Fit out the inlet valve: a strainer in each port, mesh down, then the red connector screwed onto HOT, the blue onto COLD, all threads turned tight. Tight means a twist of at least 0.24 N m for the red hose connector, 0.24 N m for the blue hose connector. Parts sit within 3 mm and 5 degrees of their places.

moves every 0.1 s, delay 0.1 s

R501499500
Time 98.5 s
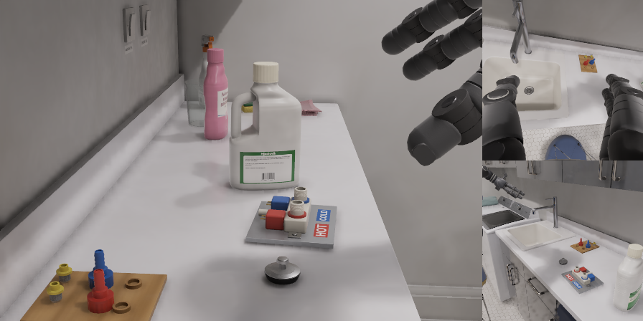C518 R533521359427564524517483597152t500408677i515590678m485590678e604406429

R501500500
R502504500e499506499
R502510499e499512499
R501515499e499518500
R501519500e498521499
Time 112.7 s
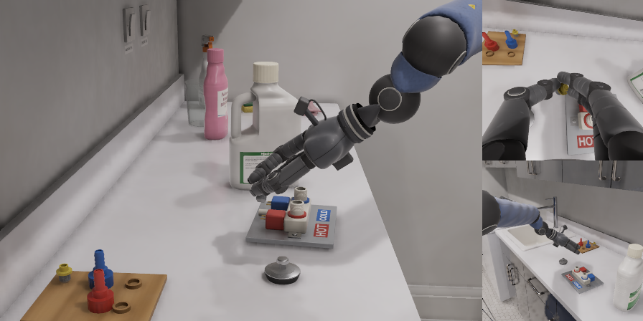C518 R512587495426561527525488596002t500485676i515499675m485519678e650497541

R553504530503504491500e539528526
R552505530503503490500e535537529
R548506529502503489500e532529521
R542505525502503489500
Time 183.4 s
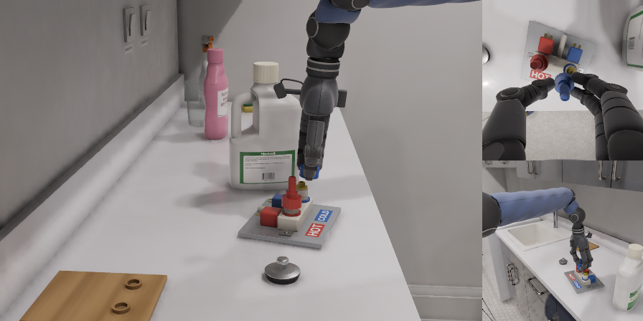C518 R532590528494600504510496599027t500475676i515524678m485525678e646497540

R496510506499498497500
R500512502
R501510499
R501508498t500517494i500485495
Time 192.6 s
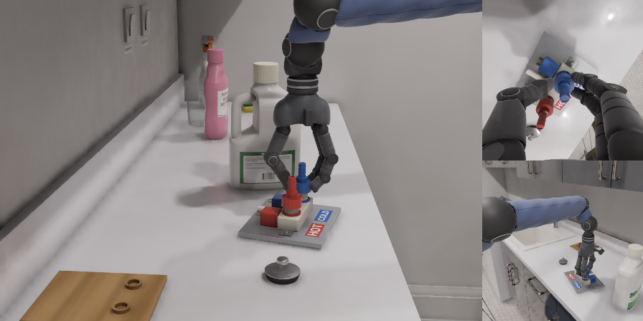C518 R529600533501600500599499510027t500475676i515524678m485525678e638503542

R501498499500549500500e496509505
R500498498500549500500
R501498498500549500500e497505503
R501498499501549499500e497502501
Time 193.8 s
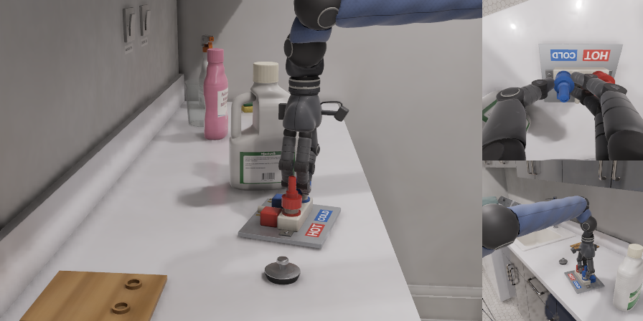C518 R531600533501600500453501412027t500475676i515524678m485525678e638507545

R500498498501549500500e499502501
R500498498500549500500e499502501
R500498498500549500500e499502501
R500498498501549500500e499502501
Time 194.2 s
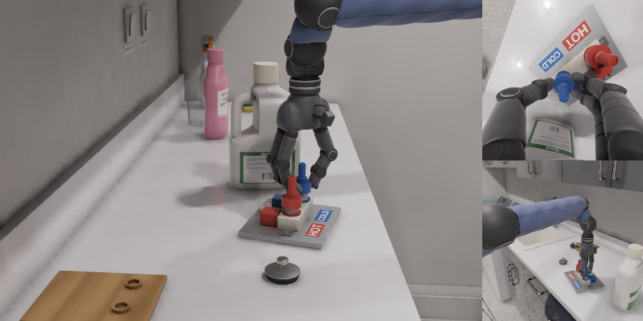C518 R531600533501600500407501464027t500475676i515523677m485524678e638507545

R500498498501549500500e499502501
R500498498500549500500e499502501
R499498498500549500500e499502501
R499498499501549500500e499502501
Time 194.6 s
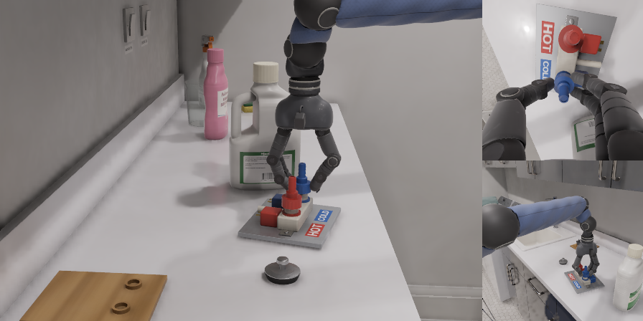C518 R531600532501600500406501535027t500475676i515523677m485525678e638507545

R500498499501540500500t500510497i500492498m500492498e499501500
Rt500501500i500499500m500499500e500498498
Rt500499500i500502500m500502500
R501498499500498501500t500498500i500503500m500503500e500498498
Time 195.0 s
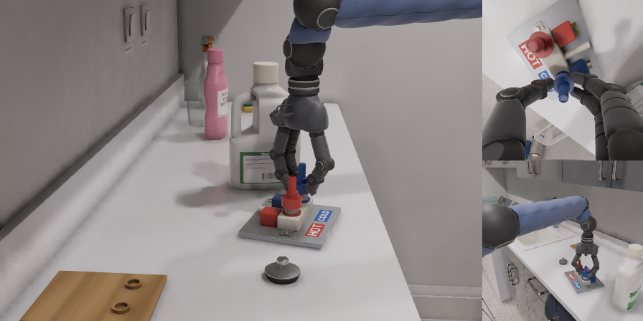C518 R530600532501600500437501578028t500473676i515523678m485525678e638506545

R501498499500489500500t500497500i500504500m500504500e500497498
R501498499500471500500t500496500i500506500m500505500
R501498499500457500500t500496500e500495497
R501499499500452500500
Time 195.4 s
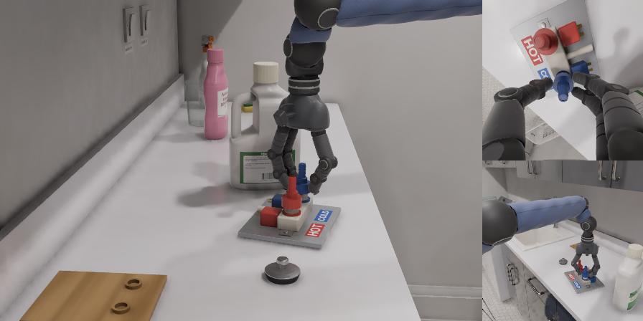C518 R530600532501600500423501564036t500470677i515528678m485529678e638504543

R501498499500451500500e501493495
R501499499499452500500
R501498500499451500500e500492494
R500498500500451501500
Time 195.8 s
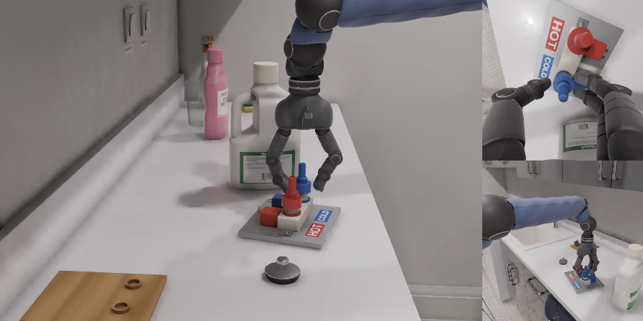C518 R531600532501600500400501498041t500467677i515531678m485531678e639501541

R500498499500450501500e499491492
R500499499500450500500
R500498499500449500500e497490491
R500498499500449500500
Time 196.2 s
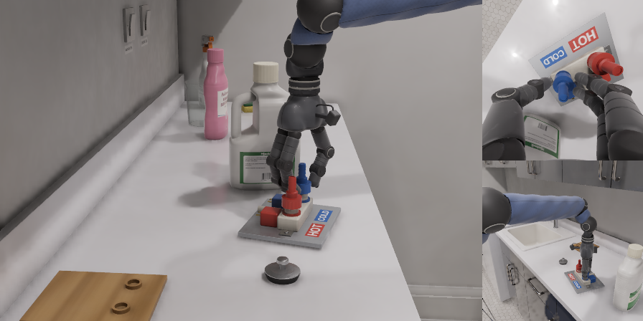C518 R530600533501600500427501432041t500467677i515531678m485531678e639497538

R500498499500451500500e498491491
R500498499499452500500
R500498499499451500500e497498498
R500498499500451500500e497502502
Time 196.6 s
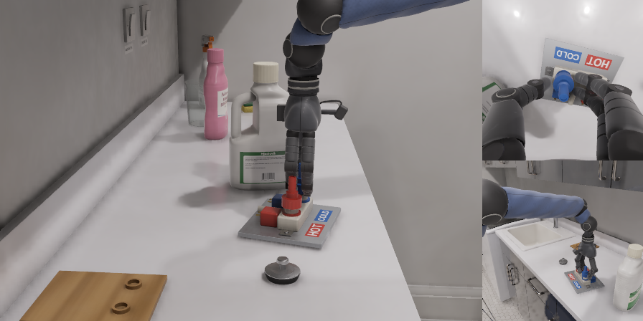C518 R530600533501600500491500400041t500467677i515531678m485531678e639492534

R500499499500452501500
R500499498500451500500e498503501
R500498497500451500500
R499498497500452500500e497503501
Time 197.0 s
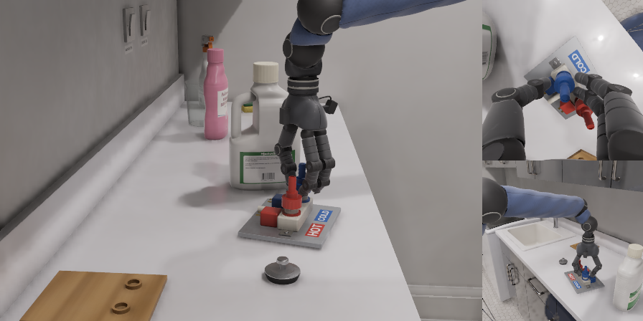C518 R530600533501600500551500414041t500467677i515531678m485531678e639492533

R500498498499452500500e498504502
R501499498499452500500e498504503
R501499498500451500500e498502502
R500498498500451500500e498502501
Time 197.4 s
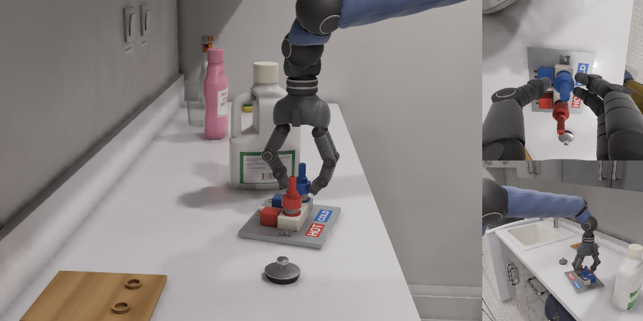C518 R529600533501600500597499477041t500467677i515531678m485531678e639492533

R500498498500451500500e498502501
R501498498499452500500e499502501
R502498498499452500500e499502502
R502499498500451500500e499503502
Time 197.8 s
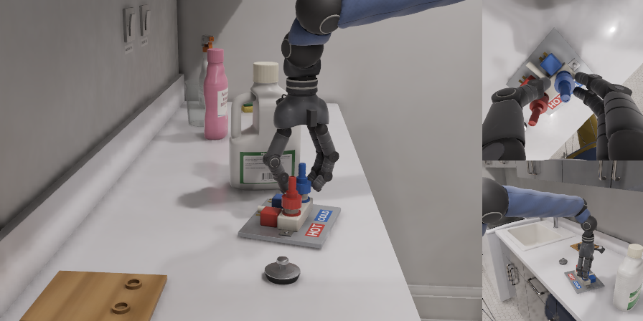C518 R529600532501600500588499547041t500467677i515531678m485531678e638492533

R501498498500451501500e499503502
R501498498499452500500t500502500i500499500m500498500e499503501
R501498498499452500500t500505500i500491500m500495500e498502501
R501499498500452500500t500505500e498502502
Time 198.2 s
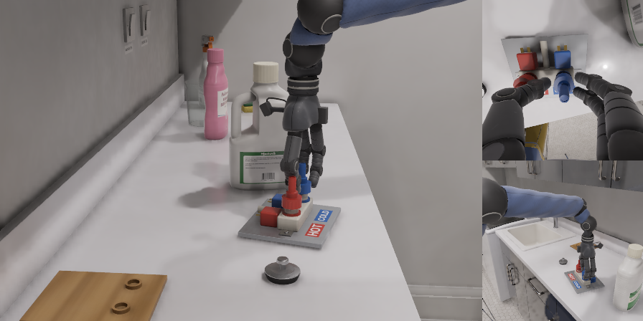C518 R530600532501600500536500593041t500467677i515531678m485531678e639492533

R502499498500460500500t500505500i500496500m500495500
R502499498500479500500t500505500m500495500
R501498498t500502499i500498499m500499499
Rt500509497i500490498m500494498
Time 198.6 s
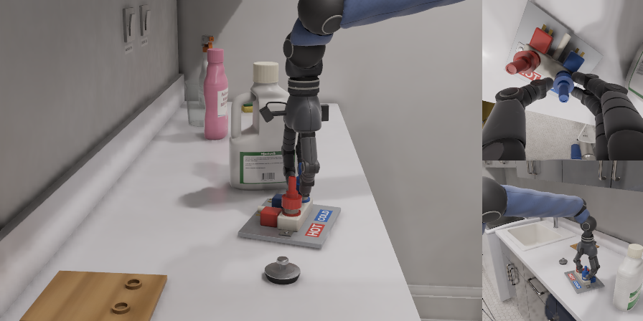C518 R530600532501600500483500599031t500473677i515526678m485526678e639491533

Rt500513495i500486496m500490496
R500498499500509500500i500488496m500490497e498513510
R500498498500529500500i500488496m500490497
R500498499500545500500t500514495i500487496m500488497
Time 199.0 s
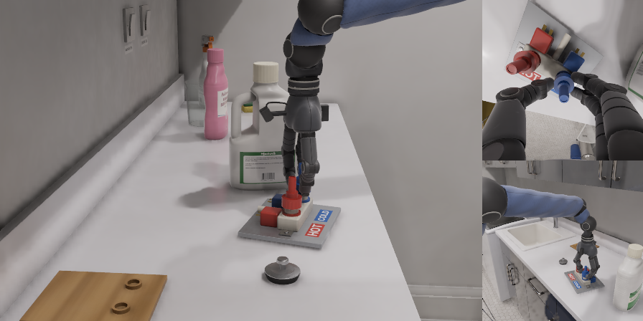C518 R530600532501600500484500599028t500474676i515524678m485525677e639492534

R500498499501551500500t500516494i500486495m500487496
R499498499501551500500t500518493i500484495m500486496
R499498499501551500500e496512508
R500498499500552500500
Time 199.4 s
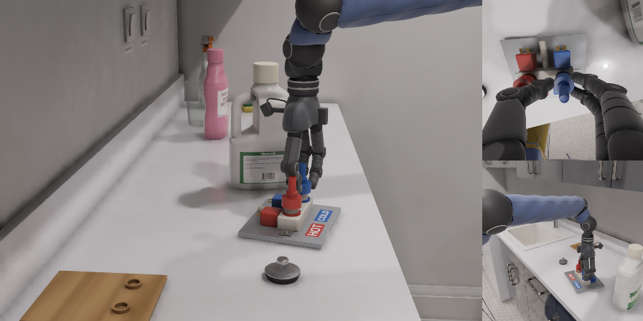C518 R530600532501600500553499585027t500475676i515524678m485525677e638499539

R500497499500551500500
R500498499500550500500e497510506
R500498499501549500500
R500497499501549500500
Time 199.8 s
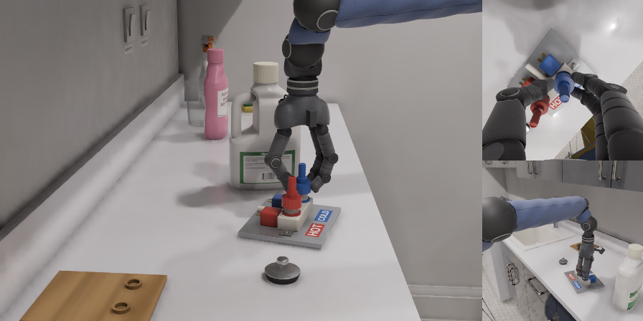C518 R529600533501600500597499526027t500475676i515524678m485525678e638503542

R500498499500548500500
R501498499500549500500e498509506
R500498499501549500500
R500497499501549500500e498505503
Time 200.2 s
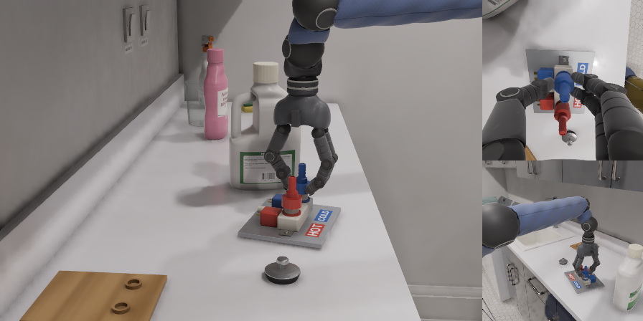C518 R530600533501600500593499464027t500475676i515524678m485525678e637507545

R501497499501549500500e499504502
R501498499501549500500e500502501
R501498499500549500500e500502501
R501497498500549500500e500502501
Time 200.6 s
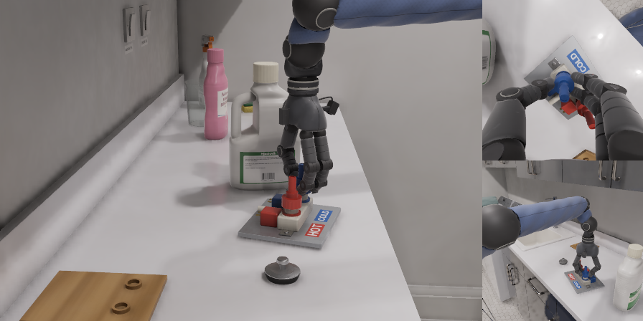C518 R530600533501600500547500412027t500475676i515524678m485525678e637508545

R501498498501549500500e499502501
R500498498501549500500e499502501
R500498498501549500500e499502501
R500498498501548500500e500502501
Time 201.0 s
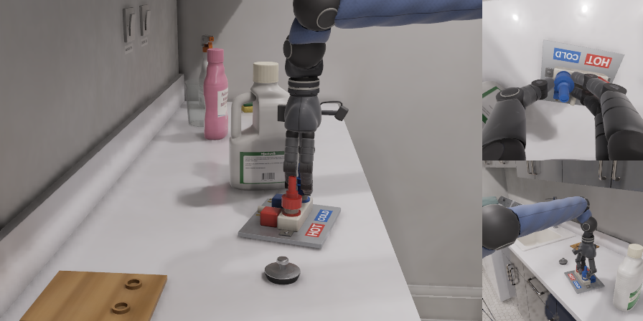C518 R530600533501600500468500405027t500475676i515524678m485525678e638508545

R500498498501549500500e500502501
R500498498501549500500e500502501
R500498498500549500500e500502501
R500498498500549500500e499502501
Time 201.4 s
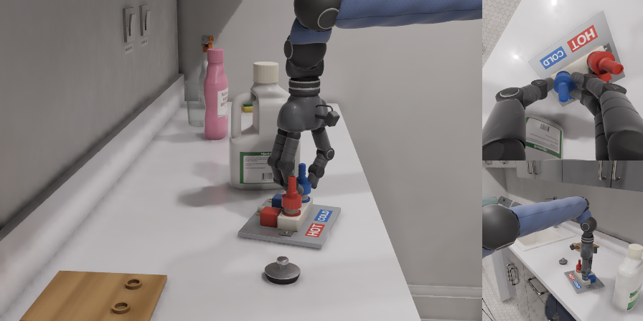C518 R531600533501600500414501449027t500474676i515523678m485524678e638508545

R500498498501549500500e499502501
R500498498501549500500e499502501
R500498498501549500500e499502501
R500498498501549500500e498502500
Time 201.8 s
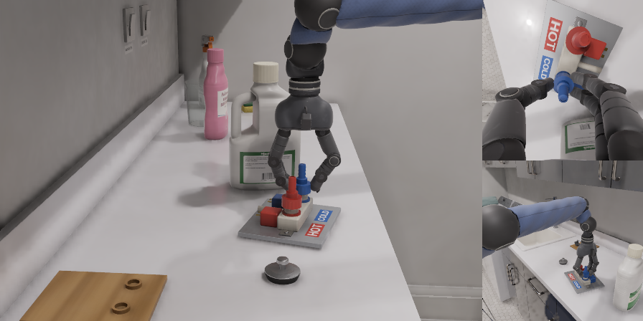C518 R530600532501600500401501510027t500474676i515523678m485524678e638508545

R500498498500549500500e498501500
R500498498500538500500t500509497i500492497m500493498
Rt500499500i500499500m500499500e499496498
Rt500498500i500501500m500501500
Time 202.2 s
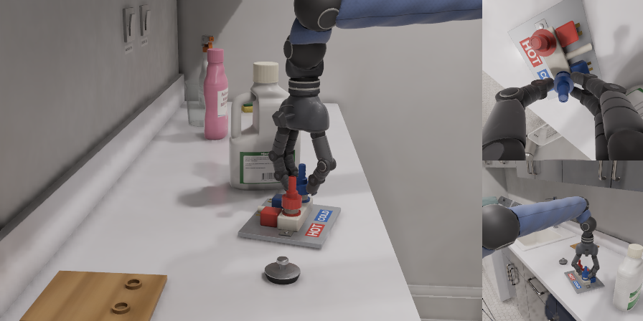C518 R530600532501600500434500575027t500474676i515523678m485524678e638508545

R501498498500498500500t500498500i500503500m500503500
R501499499500487500500t500497500i500504500m500504500
R501498499500469500500t500496500i500507500m500505500e500496496
R501498499500456500500t500496500
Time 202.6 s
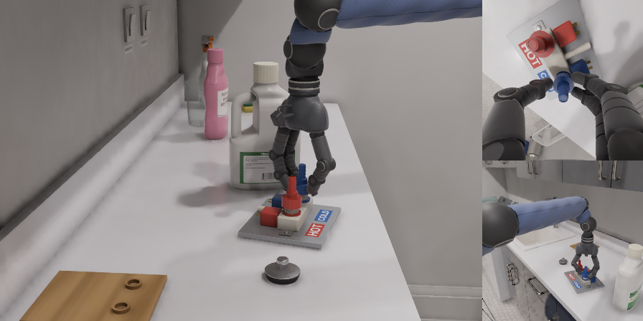C518 R530600532501600500431501573033t500471676i515526678m485527678e638506544

R501498499500452500500t500498500i500504500e500492494
R501498500499451500500i500501500
R501498500499451500500e500493495
R501499500500451500500
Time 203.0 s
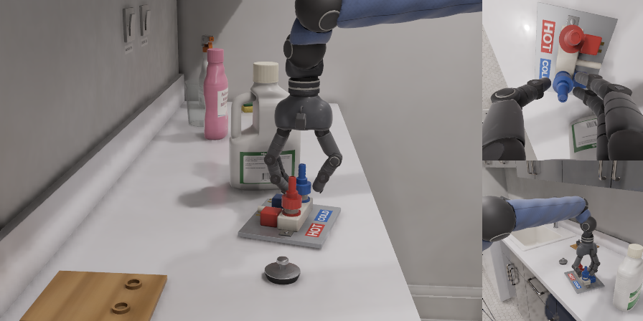C518 R530600532501600500401501514041t500467676i515532678m485531678e639502542

R501498499500451501500e500492494
R500498499500450501500
R500498499500450500500e498491492
R500498499500450500500
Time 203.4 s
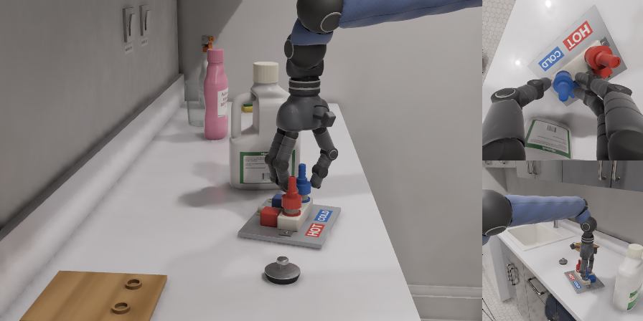C518 R530600533500600500417500444041t500467676i515532678m485531678e639498539

R499498499500449500500e498490491
R500499500499450500500
R500498499499451500500
R500498499500452500500
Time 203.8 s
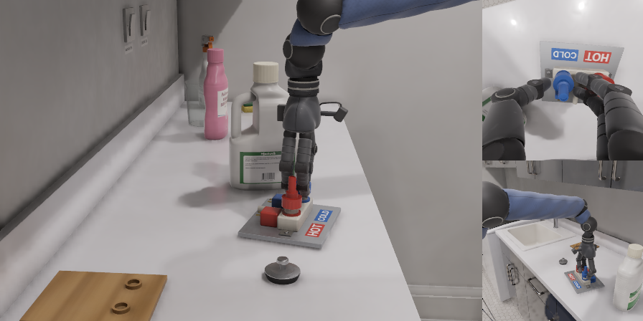C518 R530600533501600500468501405041t500467676i515532678m485531678e639493535

R500498498500451500500e497500499
R500498498500451501500
R500499499500451501500e498504503
R500498498500452500500e497504502
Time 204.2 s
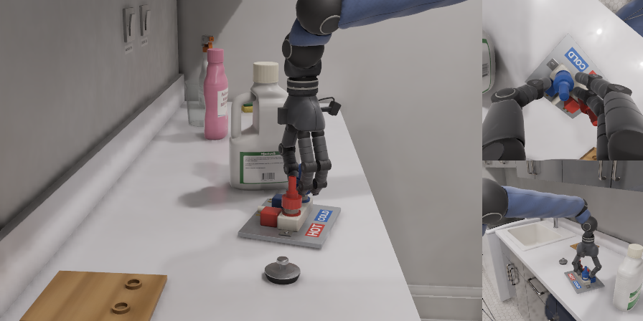C518 R530600533501600500545500411041t500467676i515532678m485531678e639492533

R500499497500452500500e496504501
R500499497500451500500e497502501
R500498498499451500500e497502501
R500498498499452500500e497502501
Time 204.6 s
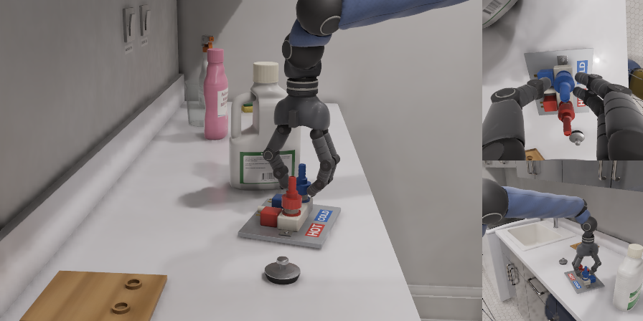C518 R529600533501600500593500463041t500467676i515532678m485531678e639492533

R501499498500452500500e498503501
R501498498500451500500e499502501
R501498498500452500500e499502502
R501498498499452500500e499502502
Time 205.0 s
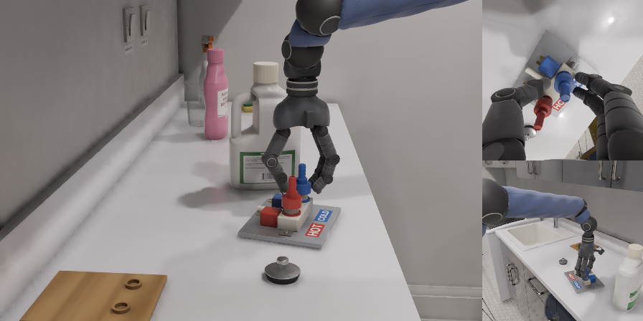C518 R529600532501600500597499524041t500467676i515532678m485531678e638492533

R501499498499451500500e499503502
R501498498500451500500e499503501
R502498498500452500500t500502500i500497500m500498500e499502501
R502498498500452500500t500510500i500495500m500495500e499502502
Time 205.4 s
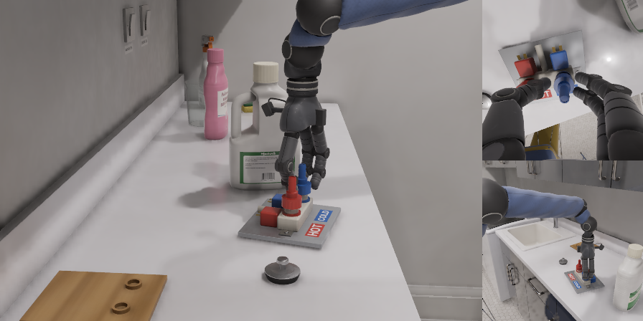C518 R530600532501600500550499587041t500467676i515532678m485531678e639492533

R502499497499451500500t500504501i500495500e499502502
R501499498500462500500t500504500i500495500m500495500
R501499499500481500500t500498500i500495500m500495500
Rt500504499i500498499m500498499
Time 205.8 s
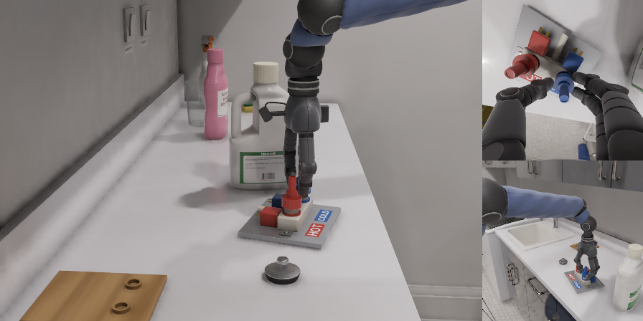C518 R530600532501600500492500600032t500473677i515527678m485527678e639491533

Rt500512497i500493498m500493498
Rt500519494i500489496m500488496
R500498498500511500500t500521492i500487495m500486495e498513511
R500498499501531500500i500486495m500485495
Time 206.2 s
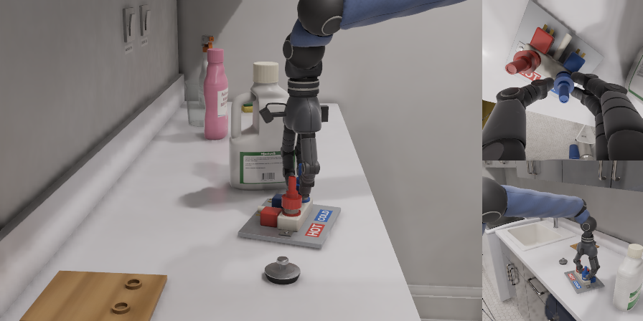C518 R530600532501600500482500598028t500474677i515524678m485526678e639491533

R500498500501546500500t500517494i500487496m500485496
R500498499501551500500t500519493i500486496m500485496
R500498499501551500500m500484495
R500498499501551500500e497512508
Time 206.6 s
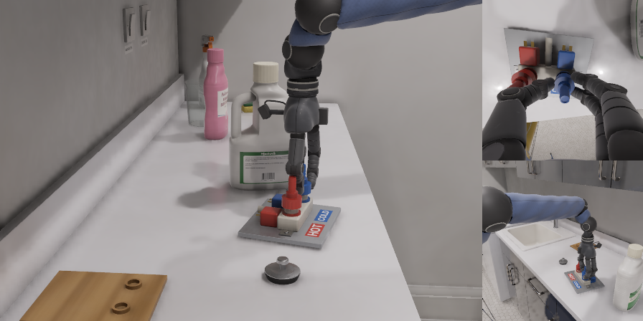C518 R530601532501600500539499592027t500475676i515524678m485526678e638498538

R501498499500552500500
R501498499500551500500
R501498499501549500500e497510506
R501498499501549500500
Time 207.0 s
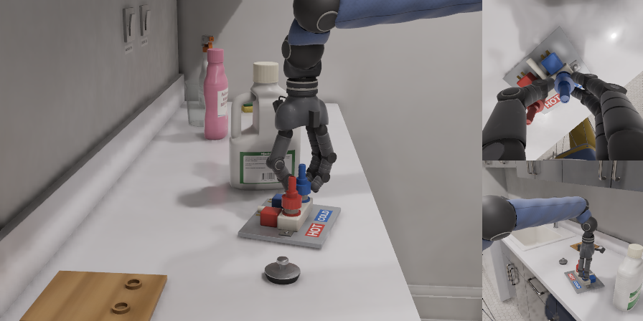C518 R529601533501600500591499541027t500475676i515524678m485525678e638503542

R501498498501548500500
R501498499500548500500e497510506
R501498499500549500500
R501498498501549500500
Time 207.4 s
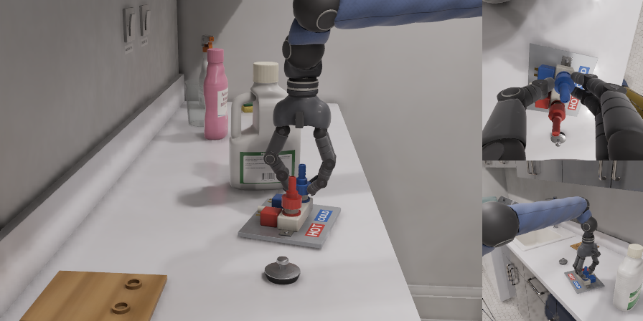C518 R529601533500600500596500471027t500475676i515524678m485525678e638506544

R501498498501549499500e496506502
R501498498500549499500e497501500
R500497498500549500500e499501500
R501498498501549500500e499502501
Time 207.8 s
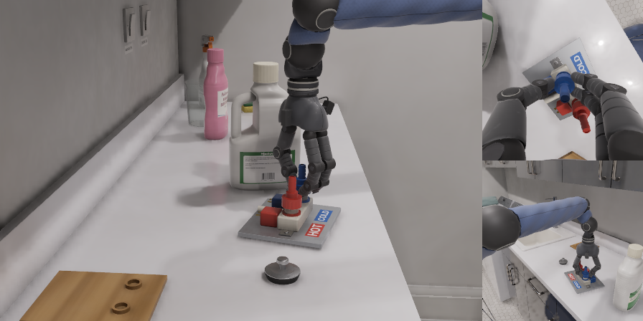C518 R530601533501600500553500415027t500475676i515524678m485525678e637508545

R501498498501549500500e498502501
R500498498501549500500e498502501
R500498498500549500500e499502501
R500498498500549500500e499502501
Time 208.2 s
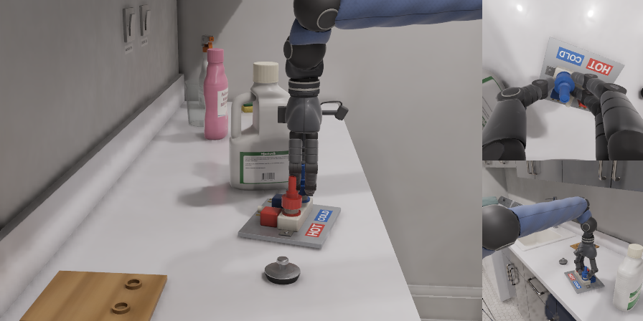C518 R530601533501600501484501401027t500475676i515524678m485525678e638508546

R500498498501549500500e499502501
R500498498501549500500e499502501
R499498498501549500500e499503501
R499498498500549500500e499502501
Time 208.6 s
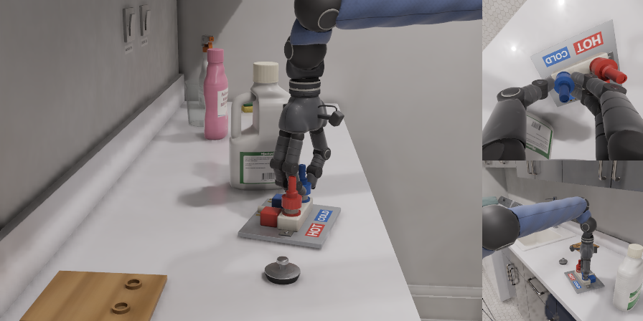C518 R531601533501600500423501436027t500475676i515524678m485525678e638508546

R499498498500549500500e499502501
R499498498501549500500e499502501
R499498499501549500500e499503501
R499498499501549500500e500502501
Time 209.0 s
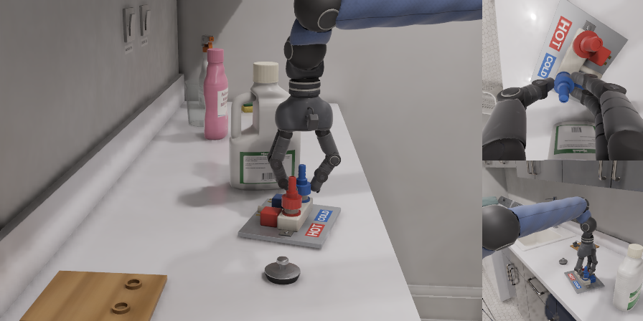C518 R531601532501600500400501503027t500475677i515523678m485525678e638508546

R500498499501549500500e500502501
R500498499501549500500t500519493i500488496m500486496e499502501
R500498499500535501500t500509497i500494498m500493498e500500500
R500498499500516501500t500499500i500500501m500499500e501496497
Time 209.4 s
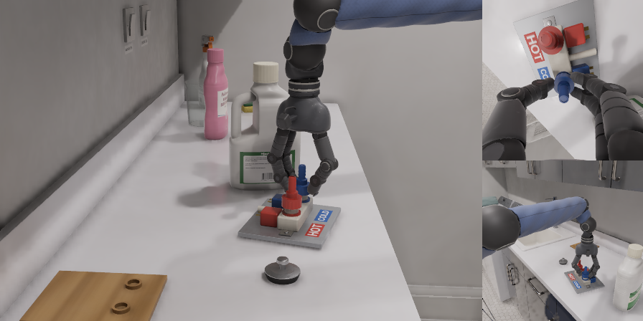C518 R530601532501600500427501568027t500475677i515523678m485525678e637508546

R501498499500502500500t500498500i500502500m500502500
R501498499500498500500t500498500i500503500m500503500
R501498499500485500500t500497500i500504500m500504500
R501498499500466500500t500495500i500507500m500506500e500495497
